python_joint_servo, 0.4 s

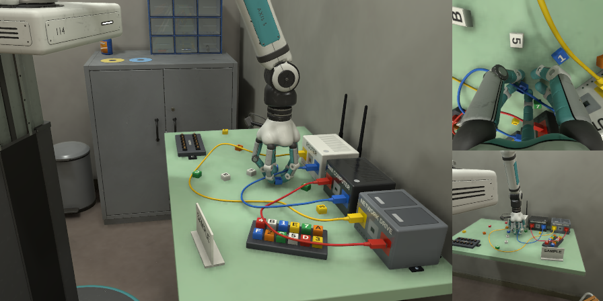R joints -19 68 88 -4 24 20, 580 172 23, 2 -3 -100, 100 5 1, 30, tips 0 -22 146, 22 -7 147, 13 19 146, -13 21 147, -23 -9 147. Torso joints 861. Base. Camera 658 -753 472, -20 90 -39, 97 23 1
arm.servo_j([-0.332, 1.178, 1.537, -0.075, 0.419, 0.351])
arm.gripper.move(0.030)
arm.move_thumb(0.000, -0.022, 0.146)
arm.move_index(0.022, -0.007, 0.147)
arm.move_middle(0.013, 0.019, 0.146)
arm.move_ring(-0.013, 0.021, 0.147)
arm.move_little(-0.023, -0.009, 0.147)
torso.move(0.861)
base.move(0.000, 0.000, 0.000)

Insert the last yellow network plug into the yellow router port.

arm.servo_j([-0.328, 1.119, 1.577, -0.073, 0.439, 0.343])
arm.gripper.move(0.029)
arm.move_thumb(0.000, -0.023, 0.146)
arm.move_middle(0.014, 0.019, 0.147)
arm.move_ring(-0.015, 0.016, 0.147)
arm.move_little(-0.021, -0.004, 0.147)
